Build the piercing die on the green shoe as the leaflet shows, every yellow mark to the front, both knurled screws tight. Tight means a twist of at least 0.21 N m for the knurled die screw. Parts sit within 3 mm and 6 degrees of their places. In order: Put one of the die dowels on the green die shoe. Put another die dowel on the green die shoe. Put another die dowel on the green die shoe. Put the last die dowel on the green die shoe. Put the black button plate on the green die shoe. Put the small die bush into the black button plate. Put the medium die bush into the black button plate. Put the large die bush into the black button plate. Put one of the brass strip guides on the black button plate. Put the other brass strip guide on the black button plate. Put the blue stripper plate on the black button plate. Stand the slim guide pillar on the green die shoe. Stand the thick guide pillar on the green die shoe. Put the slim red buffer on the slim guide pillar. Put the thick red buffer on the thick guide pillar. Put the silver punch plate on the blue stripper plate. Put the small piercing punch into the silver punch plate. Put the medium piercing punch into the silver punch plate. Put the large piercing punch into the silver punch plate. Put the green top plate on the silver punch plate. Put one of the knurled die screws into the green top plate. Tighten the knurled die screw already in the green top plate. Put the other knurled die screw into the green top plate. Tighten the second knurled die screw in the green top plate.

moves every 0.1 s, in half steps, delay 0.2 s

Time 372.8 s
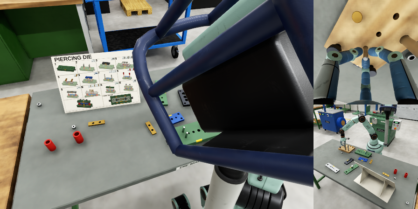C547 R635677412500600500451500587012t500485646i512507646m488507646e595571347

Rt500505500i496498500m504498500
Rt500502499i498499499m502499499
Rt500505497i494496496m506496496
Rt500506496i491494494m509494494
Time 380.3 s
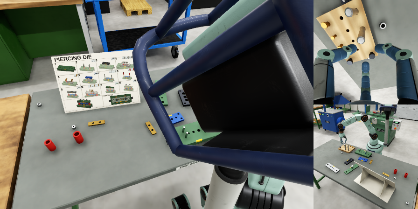C547 R620651423500600499555501584043t500471646i525515646m474514646e589569345

R575526565502538500500
R568532558502534500500
R554540548502528500500
R538544534502520500500
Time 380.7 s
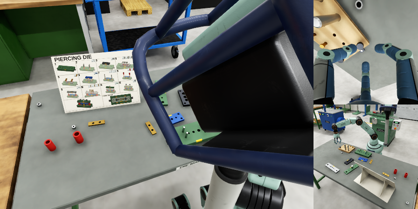C547 R637655437500600499577501564043t500471646i525515646m474514646e600582360

R519546519502512500500
R507536507
R500516502
hold
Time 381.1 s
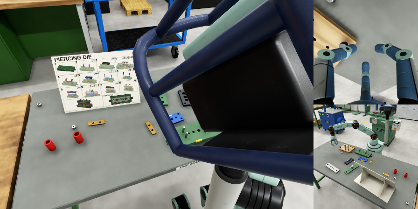C547 R645663445499600499586501551043t500471646i525515646m474514646e608593368

hold
hold
hold
B501503500
B502506500
